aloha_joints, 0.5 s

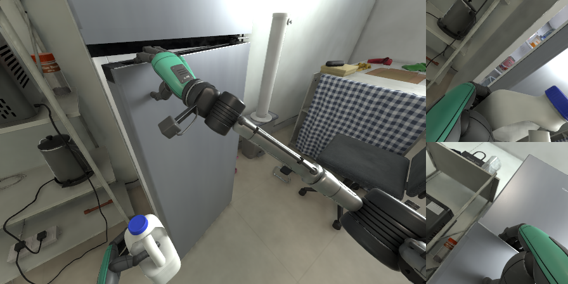R joints 72 18 -55 101 6 -20 49, 601 156 491, 60 70 -39, 24 30 92, 54, tips 15 13 124, 22 84 125, 4 79 125, -12 84 122, -28 88 109. L joints 36 73 -92 127 114 66 32, 404 185 128, 70 -70 -17, -68 -72 13, 63, tips 15 -4 125, 20 -81 125, 3 -83 125, -13 -86 122, -28 -91 109. Torso joints 161. Base. Head 0 24. Camera 197 0 614, 79 0 -61, 0 -100 0
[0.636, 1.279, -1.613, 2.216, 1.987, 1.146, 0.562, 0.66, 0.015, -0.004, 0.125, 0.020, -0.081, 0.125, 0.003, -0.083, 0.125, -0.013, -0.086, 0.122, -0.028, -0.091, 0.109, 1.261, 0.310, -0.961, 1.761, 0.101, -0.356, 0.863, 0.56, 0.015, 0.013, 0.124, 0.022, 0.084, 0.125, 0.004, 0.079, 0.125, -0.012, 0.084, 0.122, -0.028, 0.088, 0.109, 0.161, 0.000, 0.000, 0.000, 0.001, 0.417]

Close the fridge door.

[0.639, 1.288, -1.611, 2.230, 1.998, 1.140, 0.561, 0.51, 0.020, -0.043, 0.119, 0.020, -0.061, 0.122, 0.005, -0.070, 0.123, -0.012, -0.080, 0.121, -0.028, -0.090, 0.109, 1.234, 0.139, -0.921, 1.627, -0.071, -0.406, 0.875, 0.55, 0.015, 0.014, 0.124, 0.021, 0.081, 0.125, 0.004, 0.082, 0.125, -0.012, 0.083, 0.121, -0.028, 0.087, 0.109, 0.161, 0.000, 0.000, 0.000, 0.000, 0.417]
